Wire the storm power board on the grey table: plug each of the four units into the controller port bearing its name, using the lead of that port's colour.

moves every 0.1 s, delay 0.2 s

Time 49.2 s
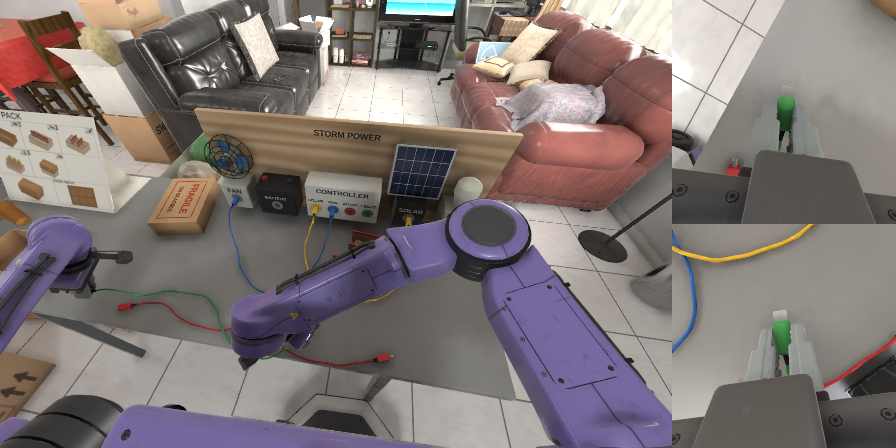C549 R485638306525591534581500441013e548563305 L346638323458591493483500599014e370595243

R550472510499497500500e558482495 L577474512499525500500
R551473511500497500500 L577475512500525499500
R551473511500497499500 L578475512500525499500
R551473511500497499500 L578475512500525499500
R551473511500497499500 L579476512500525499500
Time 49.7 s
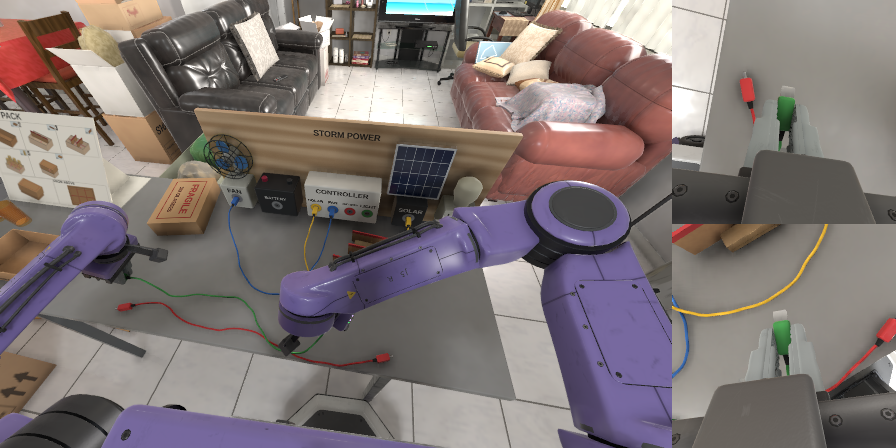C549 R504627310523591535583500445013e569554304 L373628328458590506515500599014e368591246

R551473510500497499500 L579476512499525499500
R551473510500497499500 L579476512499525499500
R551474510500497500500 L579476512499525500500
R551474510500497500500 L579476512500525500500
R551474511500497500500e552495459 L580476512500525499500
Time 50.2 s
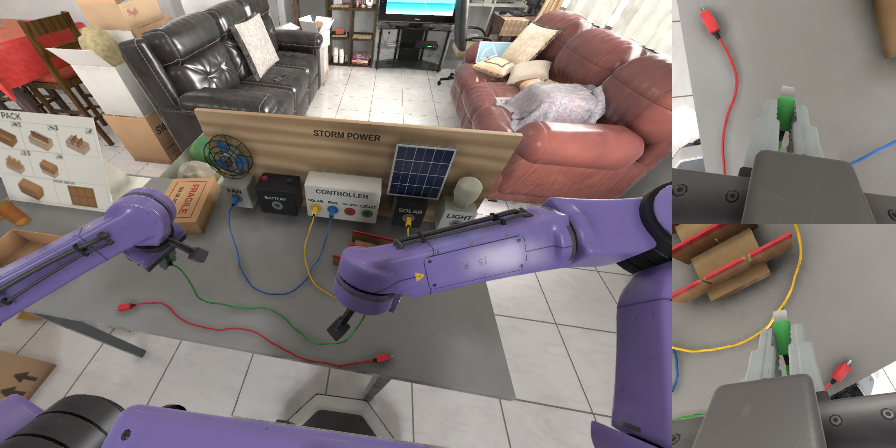C549 R523617314522591536586500448013e590547296 L402618333462591519545500589014e366575259

R551474511500497499500e549498457 L580476512500525499500
R550475511500497499500 L581477511500525499500
R549477512500496499500 L581478512500524499500
R547483515500495500500 L582483513500523499500
R545490517500494500500 L583488514500522499500e553461545
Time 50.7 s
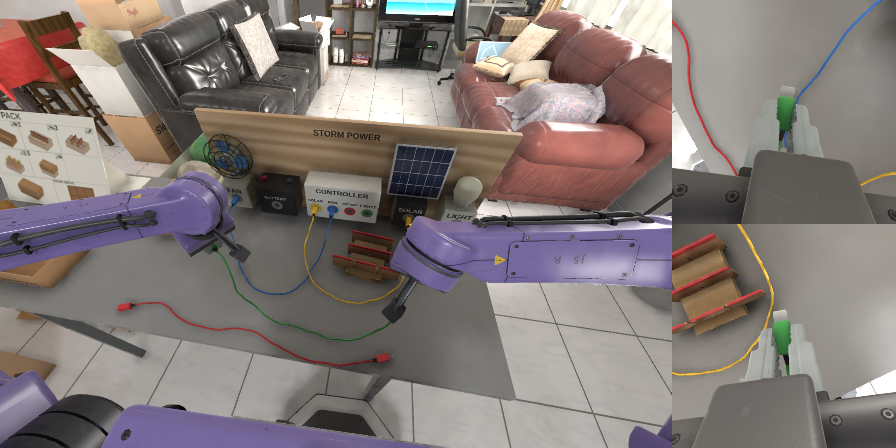C549 R542607318520591537588500452013e610545280 L431609337469590530571501571014e375551277

R543498521500493500500 L583495515499520499500e557471545
R541505524500492500500 L584500516500518499500e559479544
R538511526500491500500 L583505516500516499500e563487543
R536516528500490500500 L583509516500514499500e565493540
R534519528501490500500 L583511516500514499500e566500537
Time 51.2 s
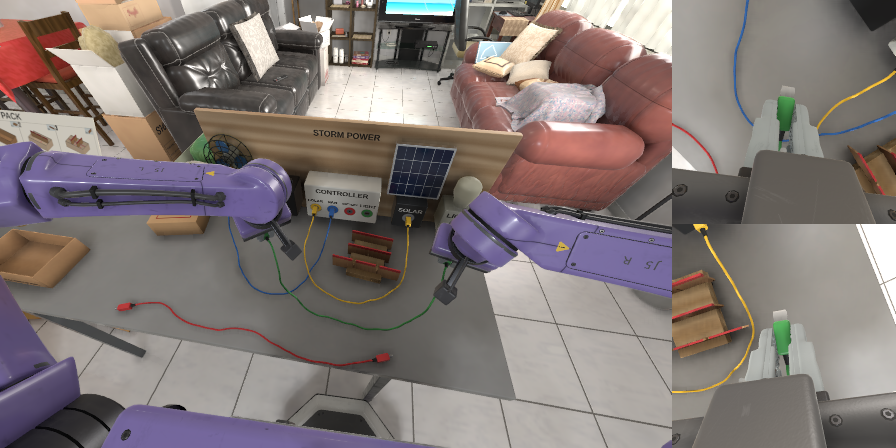C549 R558605325517591538592500460013e622549266 L461606343478590536586501550014e394536294

R534521529501490500500 L583513517500514498500e567506533
R533521530501490500500 L582515518500514498500e566511529
R532523530500490500500 L581517519500515498500e565517526
R530524531500492499500 L579522521500516499500e563524523
R528526532500493499500 L577526523501518499500e559532521
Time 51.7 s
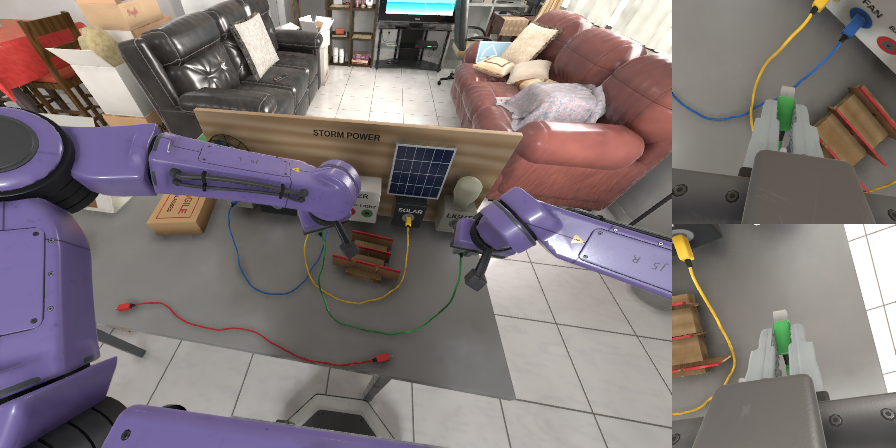C549 R571612336512591540596500472013e627556259 L491610349485591539594501534014e419535308

R525528534501495500500 L571533527501520499500e552539518
R521529535501495500500 L562537530501523499500e542542515
R516530535501496500500 L543539533501525499500e524543513
R511529533500496500500 L523537534501525499500e506541511
R506525528 L505531531501523499500
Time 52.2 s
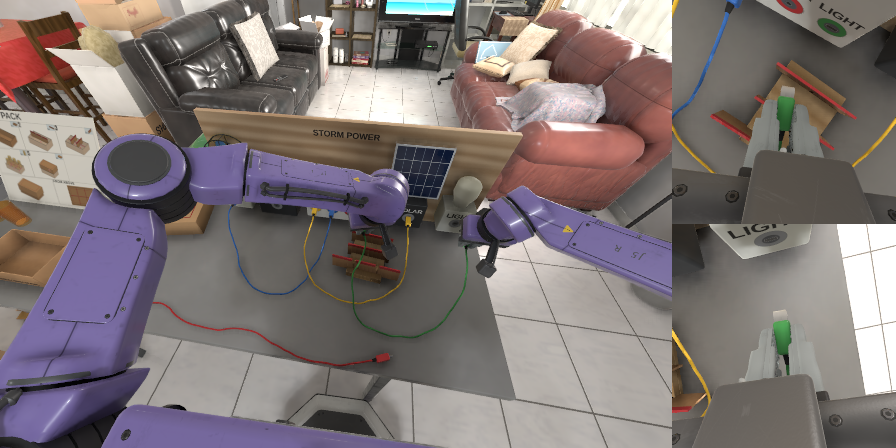C549 R581622349508591541598500481013e627560260 L518621358494591541599501511014e441546316

R502519522500498500500 L495524526501519499500
R499512513 L493515517
hold
R500502502
hold
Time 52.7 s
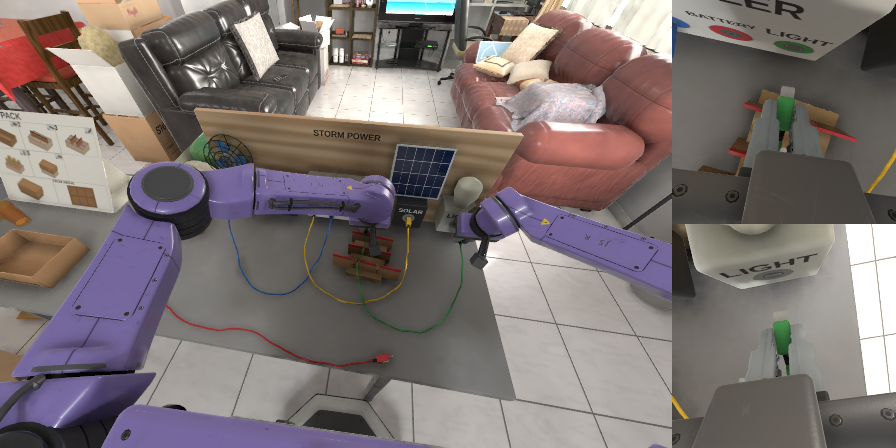C549 R583631358507591541599500484013e625562266 L520631367506591542599500485014e441558319

L499500501
hold
hold
R500499502 L500500502
R500499504 L501500505
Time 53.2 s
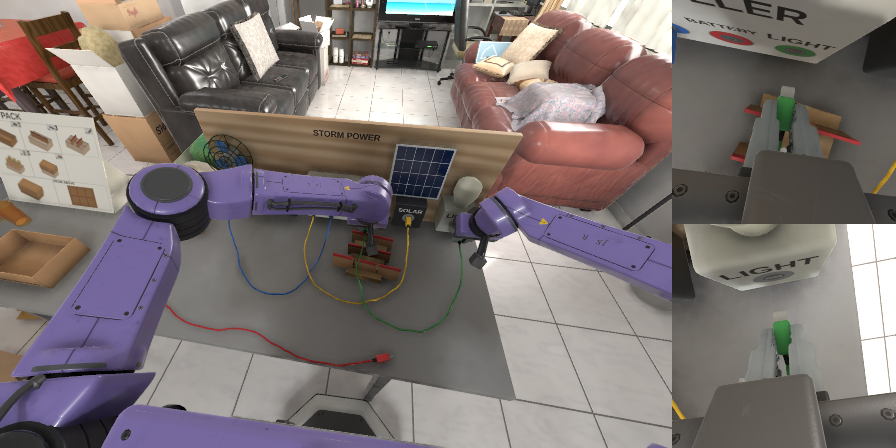C549 R583631358507591541599500484013e624562267 L520631368506591542599500484014e440559319

R501499509 L502500510
R502500514 L502500515
R503500517 L502500517
R502500517 L502500517
R502500515 L502499515
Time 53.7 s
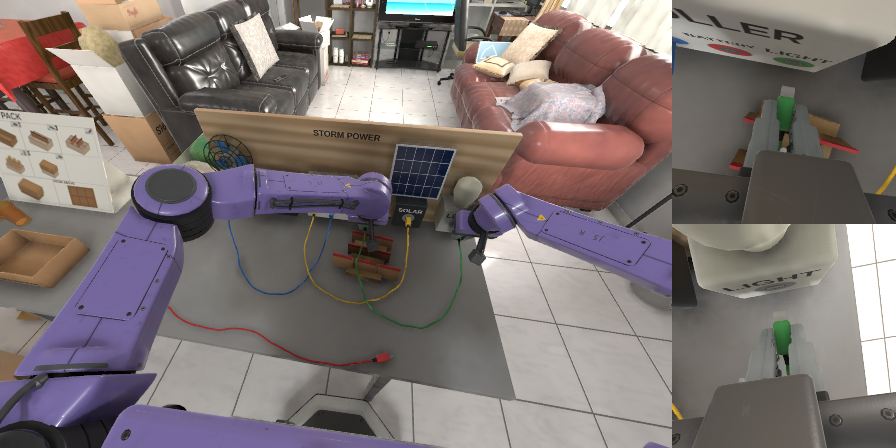C549 R584631361507591541599500484013e624562268 L520631371506591542599500485014e441559319

R501500512 L502499512
R502500511 L502499511
R502500510 L502500510500501499500
R502500511 L502501512
R502500512 L501501513e504507501
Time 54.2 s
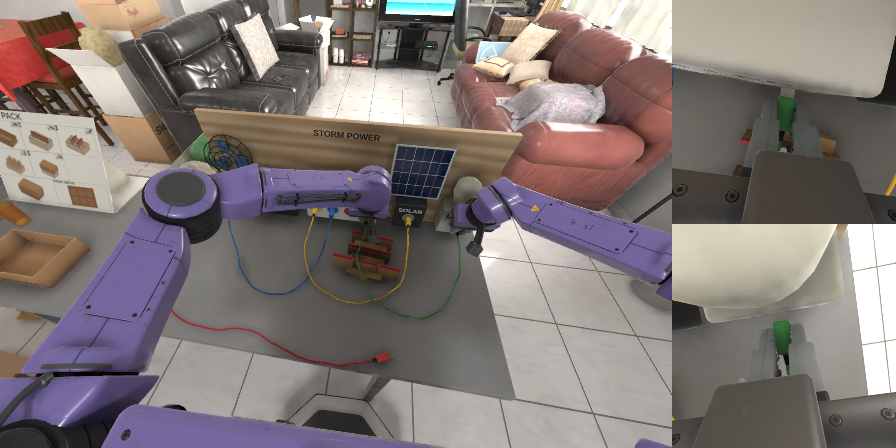C549 R584631366507591541599500484013e621562272 L521631376506591542599500484014e444561319

R502500514 L501501515501500500500e504507500
R502500515 L502501516
R503500517 L502501517
R503500519 L502501519
R502500515 L502501515
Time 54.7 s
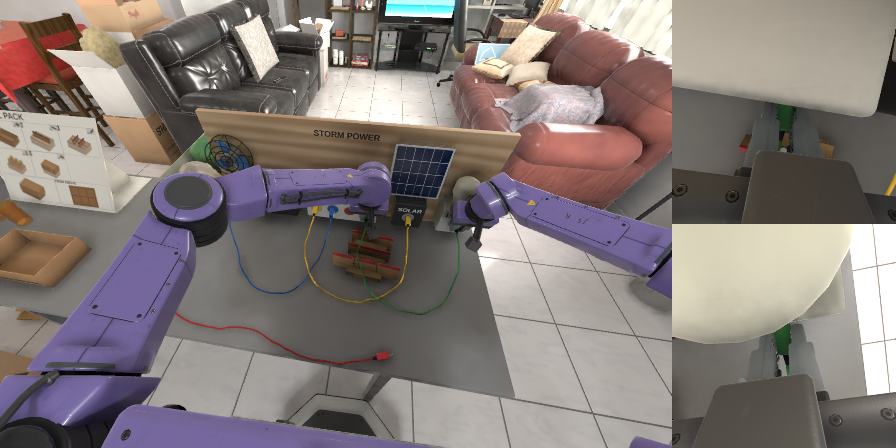C548 R585631369507592540599500484013e620562277 L522631380507591541599500484014e446563321

R501501507 L500502507
R501501504 L500502504
R500501501 L499502501
R500501501
L499502501
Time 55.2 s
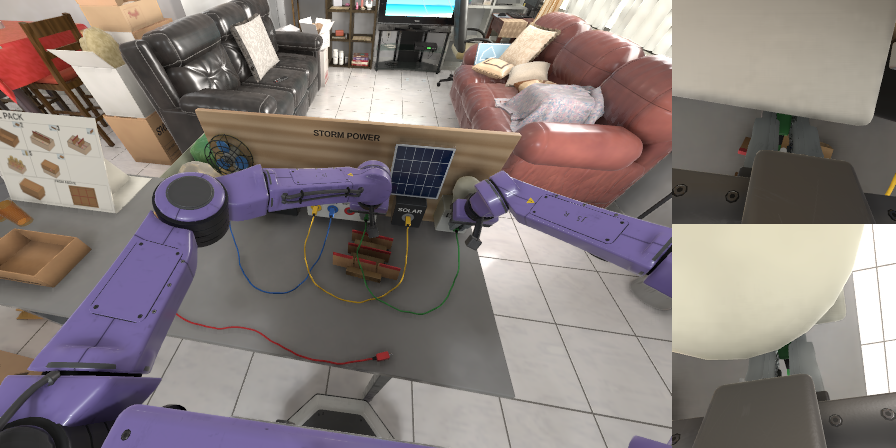C548 R585631369507591540599500484013e619562276 L522631380506591541599500484014e446563320

hold
hold
hold
R500500501500499500518 L499501501500500500518
hold
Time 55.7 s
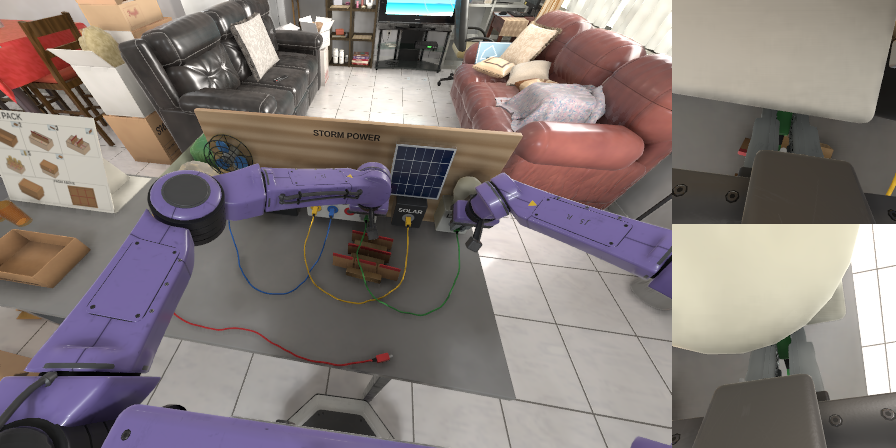C549 R585631369507591541599500484013e620562275 L522631379507591542599500484014e445562320

R499500500 L499501500
R499500499501500500500 L499499499
R499499499
R499497498 L499496498
R499491496500500500500 L498486493e494494500
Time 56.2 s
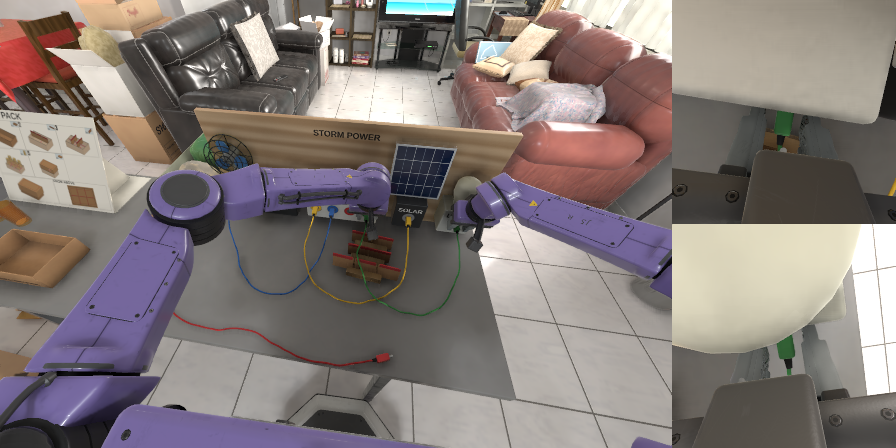C549 R585631368507591541599500484031e620561274 L521631379507591542599500484032e445562319

R498484493 L493475488500498500500e488486499
R494477485500503500500 L476470480500492500500e473477497
R488472476500505500500 L456473474500485500500e461470494
R480476467500510500500 L438482471500479500500e451469491
R473483461500513500500 L426491471500475500500e447473488
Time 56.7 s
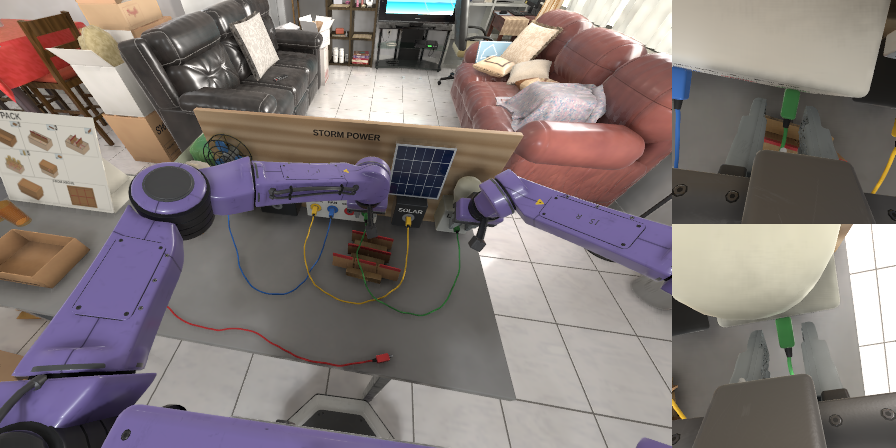C549 R584626366507591541599500483031e621560272 L518625375506590542599500487032e441558319

R469493458500517500500 L421498472499473500500e446477485
R466499457500518500500 L419502473499472500500e447481483
R466502457500519500500e495496507 L419503473499471500500e448484480
R465503456499520500500e492495511 L418503472499471501500e449486478
R465503456499520500500e489495515 L418503472499471501500e450489475
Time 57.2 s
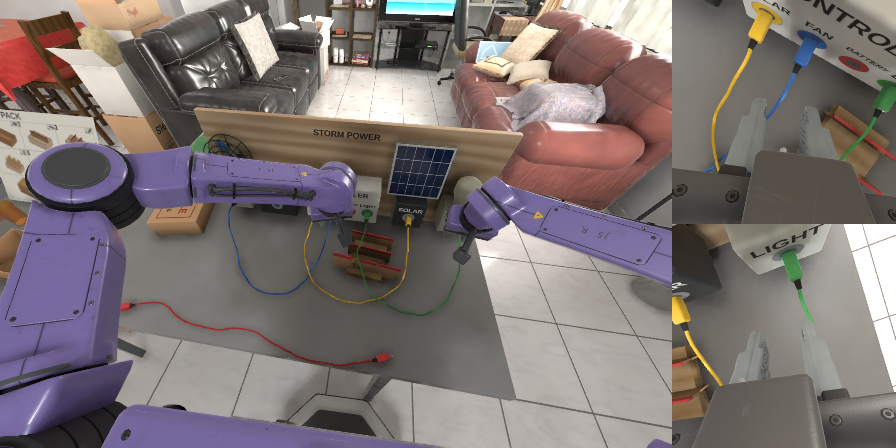C549 R574621351515591540594500465031e622557269 L491621365493590542598499519032e422548315

R465503456500520500500e487493518 L418503472499471501500e450492471
R464503457500519500500e484492520 L419504472499471501500e450496469
R464503457500519500500e481492523 L419504471499471500500e450499465
R465502456500519500500e478493525 L419504470499471500500e450503462
R465503456499520500500 L419503470499471500500e451509459
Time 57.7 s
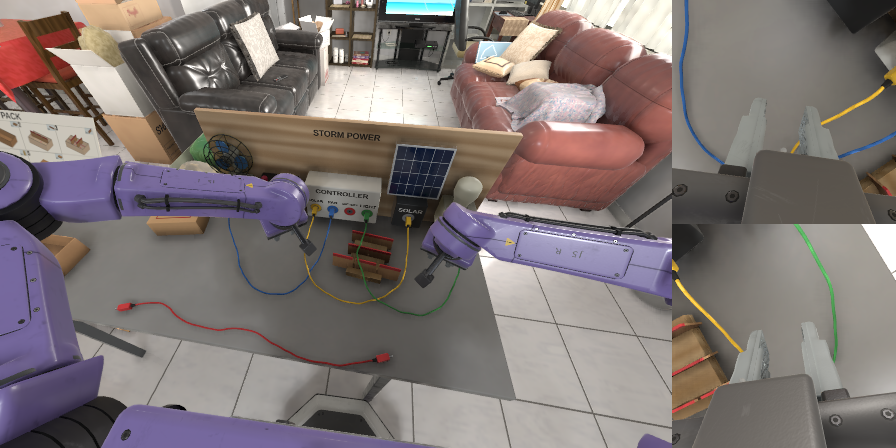C549 R560622335524591535582500443031e619554274 L461622355478591536585499553032e402544305

R465503455499520500500 L419503471499471501500e450514455
R464503456500520500500 L420503471499471501500e452521452
R464503456500519500500 L420503471499471501500
R464503456500519500500 L421503470500471501500
R465503455499519500500 L421503470500471501500
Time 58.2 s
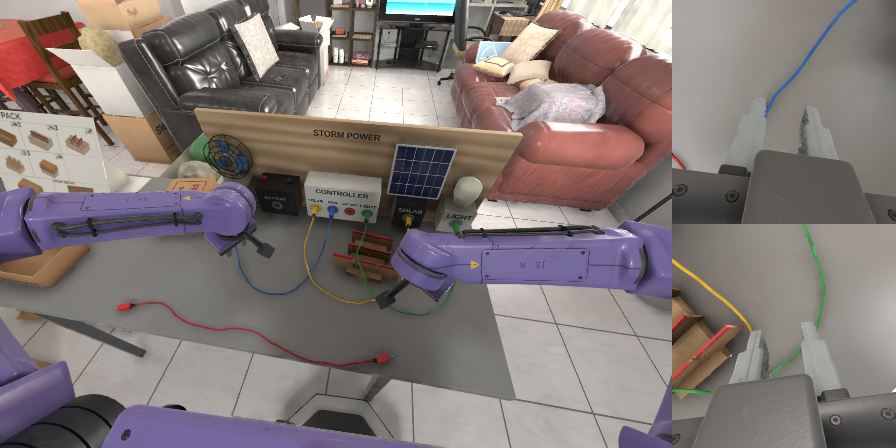C549 R547623319532591527565500424031e610552284 L431623344467591526561499580032e383548289

R464503455500519500500 L422504470500471500500
R464503455500520500500 L422504470499471500500
R464503456500520500500 L422505470499472500500
R464505456500520500500 L422505470499472501500e493570444
R466509457499519500500 L423507469499472501500e499554448
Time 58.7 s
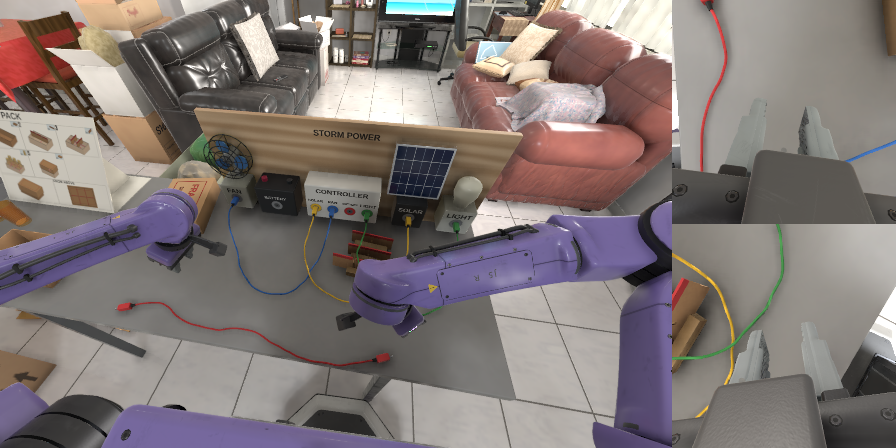C549 R534624302538590519544500410031e595553295 L402624334460591512528499596032e368565267

R471517464499515500500 L426512470499473501500e502533456
R478525473499512500500 L431519472499475501500
R487528483 L449527480499481502500
R494526491 L469531487
R498518496 L486526494
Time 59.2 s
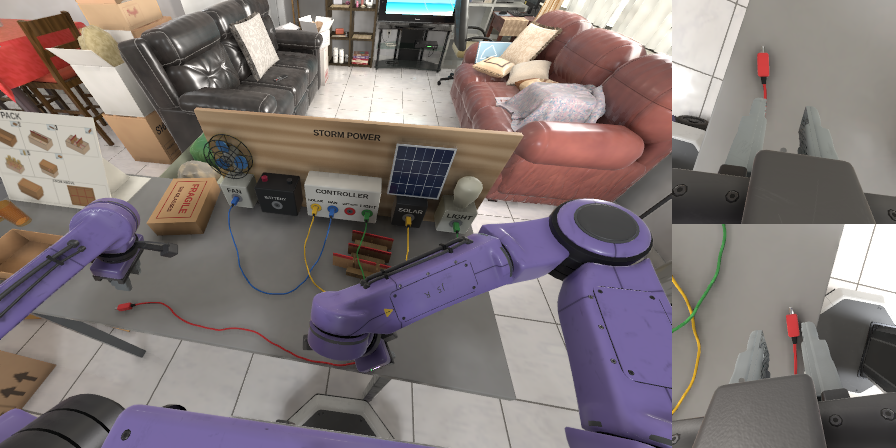C549 R522629288542590510524499403031e580561303 L375628324459591498494500600032e367585248

R500511499
L498507499
hold
R500500500
hold
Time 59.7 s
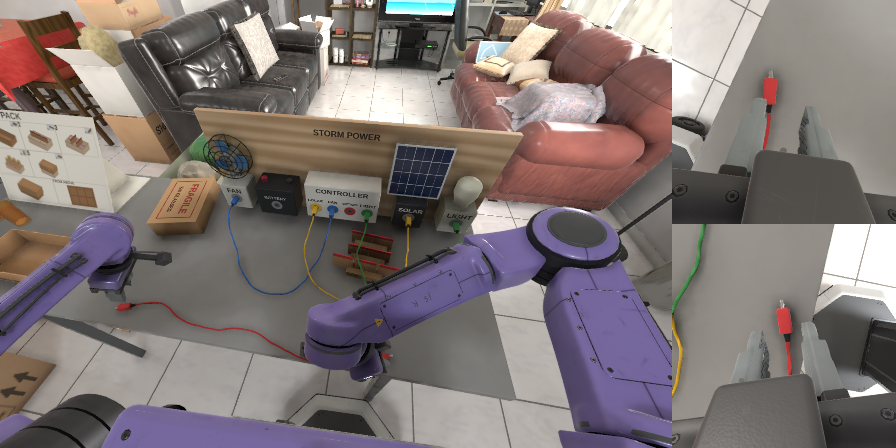C549 R521635287542590509522499402031e577566304 L369635321458591494487500599032e367588244

R501501500 L500501499
R503509500 L498508495
R505519501501501500500 L496517490
R506527501e505519499 L494526487500500499500e506516483
R507531502 L493530487e508520483
R506528501 L493529491e507517487
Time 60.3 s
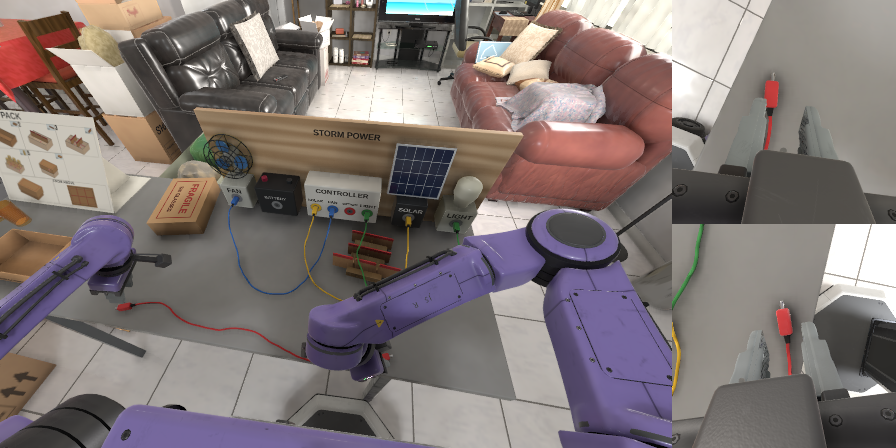C549 R522637287542590509522499402031e577567304 L369637320458590494487500599032e368589243

R506523501 L494524495
R504515501500500501500 L496516498
hold
hold
hold
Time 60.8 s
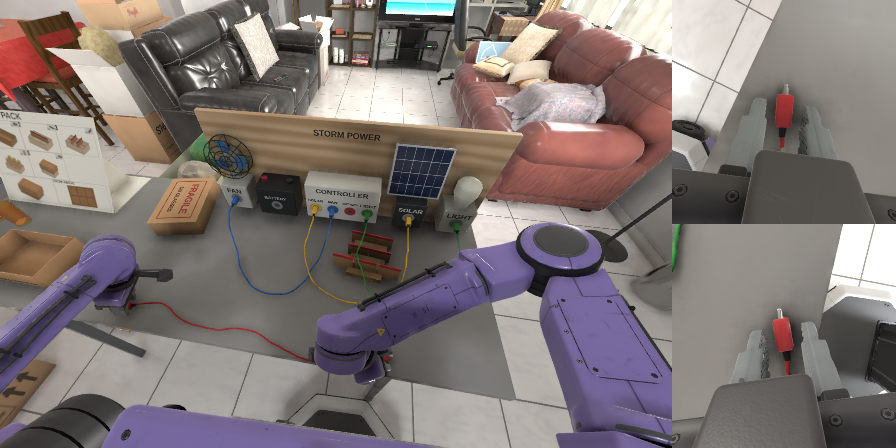C549 R524647287542590509521500402031e579574304 L366647317459591494487500599032e370594238

hold
R500500499500500500468 L501500500500500500468
hold
hold
hold
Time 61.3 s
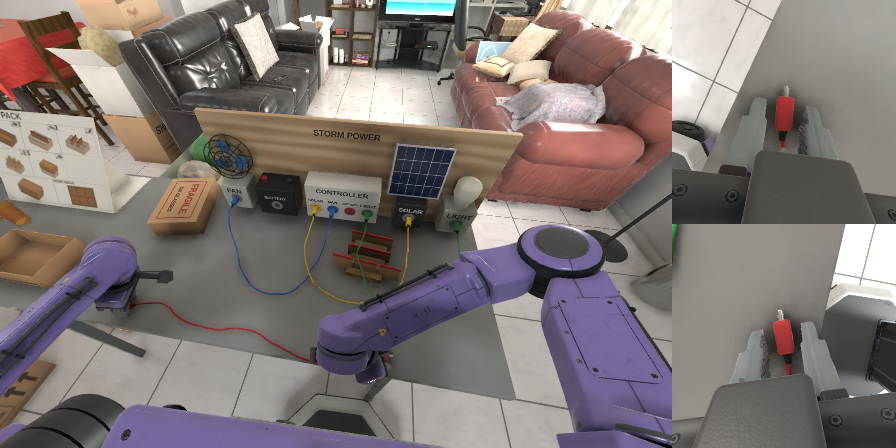C549 R524648287541591509521500402017e579574304 L366648317459591494487500599028e370595238

hold
hold
R499487507500498500500 L500487507500502500500
R497475515500496500500 L501475514500505500500
R496466523500492500500 L510465521500512500500
R496465528500488500500 L520463525500518500500
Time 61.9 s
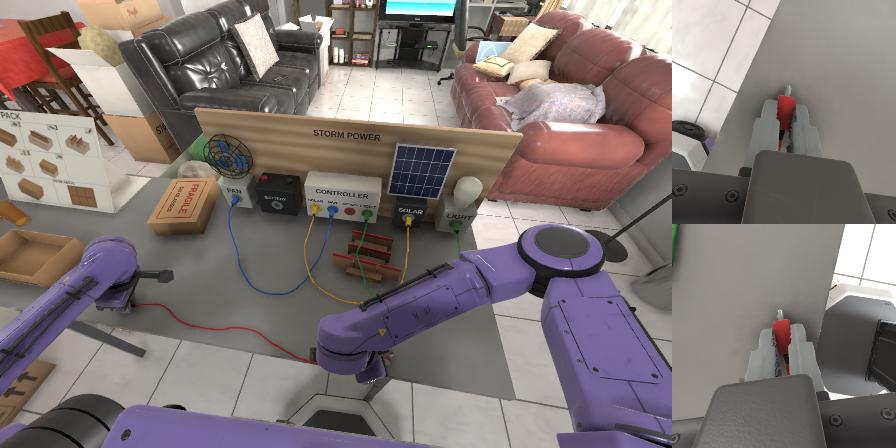C549 R524647288541591509522500402013e579574304 L366647318458591495488500599014e370594238

R496468528500484499500 L530467525500523500500
R496472528500482500500 L536470524500526501500e496490517
R496476526500481500500 L539475523500527500500
R496478526500481500500 L540477522500527500500
R496479526500481500500 L540477522500527500500
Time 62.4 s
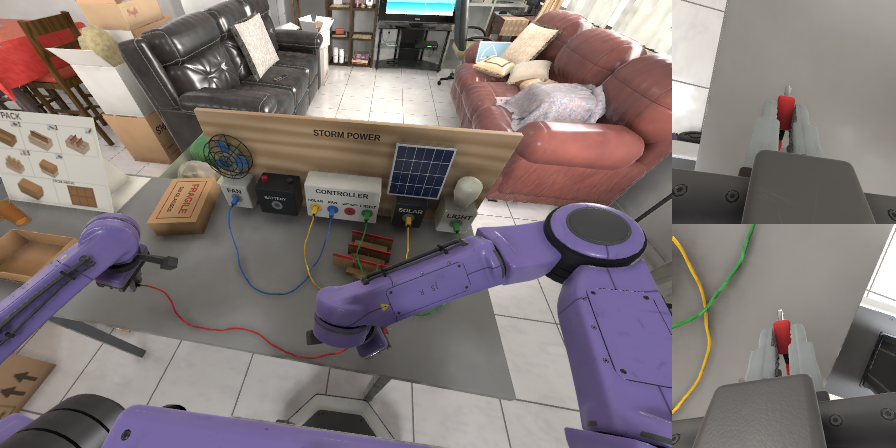C549 R522635298539591516538500407013e580563303 L375635326458591505513500599014e368589245

R497479526500481500500 L541478521500527500500
R497479525501481500500 L541478521500527500500
R497479525501481500500 L541478521500527499500
R496479525501482500500 L542478521500527499500
R496479525500482500500 L542478521500527499500
